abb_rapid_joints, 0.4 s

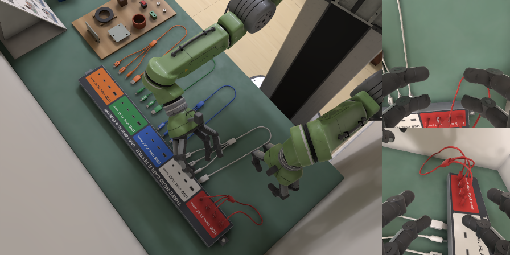R joints 14 -21 64 47 94 -101 18, 539 -82 104, 32 83 -45, 94 -22 26, 87, tips 18 -46 147, 18 57 146, -18 28 146, -18 -28 146. L joints -17 -16 63 71 115 154 21, 463 76 116, 4 -2 -100, 36 93 -1, 36, tips 18 26 131, 18 -26 130, -18 -26 130, -18 26 131. Torso joints 721. Base. Camera 782 -5 980, -32 -17 -93, -61 79 6
T_ROB_R: MoveAbsJ [13.9,-20.8,64.4,46.9,94.0,-100.9,17.9], vmax, fine, tool0;
T_ROB_R: g_MoveTo 87.1;
T_ROB_R: Set_thumb [18.3,-45.7,146.6];
T_ROB_R: Set_index [18.4,57.4,146.4];
T_ROB_R: Set_middle [-18.4,28.2,146.3];
T_ROB_R: Set_ring [-18.4,-28.0,146.2];
T_ROB_L: MoveAbsJ [-17.3,-15.8,62.6,71.1,115.2,154.2,20.8], vmax, fine, tool0;
T_ROB_L: g_MoveTo 36.0;
T_ROB_L: Set_thumb [18.0,25.8,130.6];
T_ROB_L: Set_index [18.4,-26.2,130.4];
T_ROB_L: Set_middle [-18.4,-25.9,130.4];
T_ROB_L: Set_ring [-18.4,25.8,130.6];
Set_torso [720.8];
Set_base [0.0,0.0,0.0];

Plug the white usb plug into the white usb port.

T_ROB_R: MoveAbsJ [13.9,-20.7,64.3,46.9,93.9,-100.8,17.9], vmax, fine, tool0;
T_ROB_R: g_MoveTo 87.3;
T_ROB_R: Set_thumb [18.3,-45.6,146.2];
T_ROB_R: Set_index [18.4,56.9,146.7];
T_ROB_R: Set_middle [-18.4,28.3,145.9];
T_ROB_R: Set_ring [-18.4,-28.2,146.0];
T_ROB_L: MoveAbsJ [-18.8,-20.4,64.5,72.7,110.9,158.6,26.2], vmax, fine, tool0;
T_ROB_L: g_MoveTo 35.8;
T_ROB_L: Set_thumb [18.1,26.2,131.2];
T_ROB_L: Set_index [18.4,-26.1,130.4];
T_ROB_L: Set_middle [-18.4,-26.3,130.4];
T_ROB_L: Set_ring [-18.4,26.3,130.5];
Set_base [0.1,0.1,0.0];
